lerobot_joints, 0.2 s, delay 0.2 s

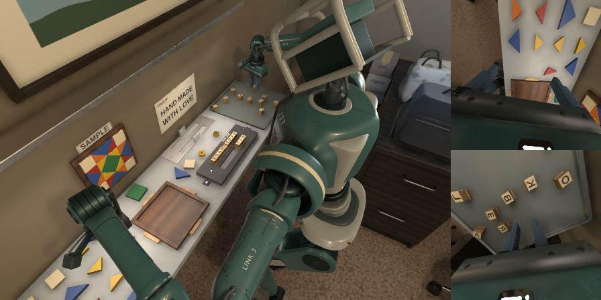R joints 107 77 -117 97 -87 80 -55, 422 -447 64, 0 1 -100, 96 -28 -1, 26. L joints 97 95 -85 109 -87 101 -84, 335 484 164, 1 0 -100, 99 -16 1, 110. Torso joints 334. Base. Camera -19 585 802, 35 -59 -73, -87 -50 -1
{"right_j1.pos": 107.0, "right_j2.pos": 76.7, "right_j3.pos": -116.7, "right_j4.pos": 97.0, "right_j5.pos": -87.0, "right_j6.pos": 79.6, "right_j7.pos": -54.8, "right_grip.pos": 24, "left_j1.pos": 97.0, "left_j2.pos": 94.7, "left_j3.pos": -84.8, "left_j4.pos": 109.1, "left_j5.pos": -86.7, "left_j6.pos": 101.2, "left_j7.pos": -84.4, "left_grip.pos": 100, "t1.pos": 333.8, "forward.pos": 0.0, "left.pos": 0.0, "turn_left.pos": 0.0}

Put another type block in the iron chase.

{"right_j1.pos": 106.9, "right_j2.pos": 75.4, "right_j3.pos": -119.3, "right_j4.pos": 87.9, "right_j5.pos": -85.7, "right_j6.pos": 77.2, "right_j7.pos": -61.1, "right_grip.pos": 24, "left_j1.pos": 96.9, "left_j2.pos": 94.7, "left_j3.pos": -85.0, "left_j4.pos": 109.2, "left_j5.pos": -86.8, "left_j6.pos": 100.9, "left_j7.pos": -84.5, "left_grip.pos": 100, "t1.pos": 335.3, "forward.pos": -0.1, "left.pos": 0.0, "turn_left.pos": 0.0}
